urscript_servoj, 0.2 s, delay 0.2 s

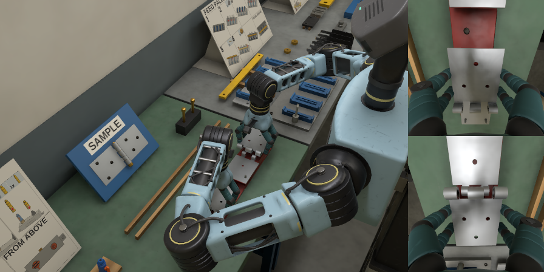R joints 55 48 -70 124 67 -97 71, 371 -146 62, 0 0 -100, 100 0 0, 74, tips 19 -45 131, 19 45 131, -19 45 131, -19 -45 131. L joints 65 44 -81 122 71 -93 76, 371 122 61, 0 1 -100, -100 0 0, 73, tips 19 44 131, 19 -45 131, -19 -46 131, -19 44 131. Torso joints 738. Base. Camera 17 811 980, 37 -65 -66, -87 -49 0
servoj([0.9638, 0.8454, -1.2217, 2.1721, 1.1704, -1.6852, 1.2319]) # right
rq_move(87) # right
set_thumb([0.019, -0.045, 0.131]) # right
set_index([0.019, 0.045, 0.131]) # right
set_middle([-0.019, 0.045, 0.131]) # right
set_ring([-0.019, -0.045, 0.131]) # right
servoj([1.1391, 0.7766, -1.4090, 2.1304, 1.2340, -1.6156, 1.3254]) # left
rq_move(88) # left
set_thumb([0.019, 0.044, 0.131]) # left
set_index([0.019, -0.045, 0.131]) # left
set_middle([-0.019, -0.046, 0.131]) # left
set_ring([-0.019, 0.044, 0.131]) # left
set_torso([0.738])
set_base([0.000, 0.000, 0.0000])

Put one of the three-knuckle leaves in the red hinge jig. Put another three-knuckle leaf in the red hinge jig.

servoj([0.9430, 0.8644, -1.2264, 2.1773, 1.1544, -1.6541, 1.2214]) # right
rq_move(122) # right
set_thumb([0.019, -0.039, 0.131]) # right
set_index([0.019, 0.038, 0.131]) # right
set_middle([-0.019, 0.039, 0.131]) # right
set_ring([-0.019, -0.039, 0.131]) # right
servoj([1.1247, 0.7855, -1.4154, 2.1364, 1.2165, -1.5972, 1.3245]) # left
rq_move(122) # left
set_thumb([0.019, 0.037, 0.131]) # left
set_index([0.019, -0.034, 0.131]) # left
set_middle([-0.019, -0.034, 0.131]) # left
set_ring([-0.019, 0.034, 0.131]) # left
set_base([0.000, 0.000, 0.0002])
